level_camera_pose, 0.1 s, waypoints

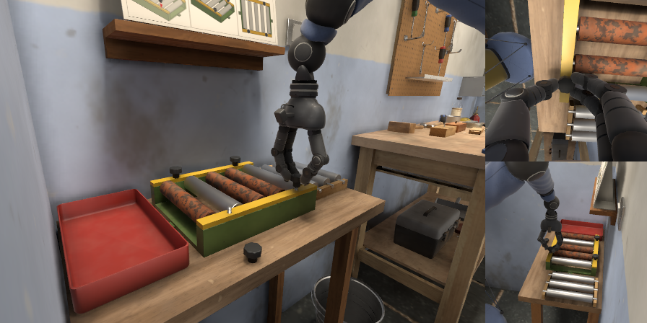R 134 189 567, 1 100 0, -62 0 78, 18, tips 0 -24 176, 15 17 177, -15 18 178. Base. Camera 298, 1 27 96, 100 -2 0
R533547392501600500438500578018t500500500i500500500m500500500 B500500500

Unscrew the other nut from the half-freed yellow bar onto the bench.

R533547392501600500438500578005t500528487i500482492m500479491
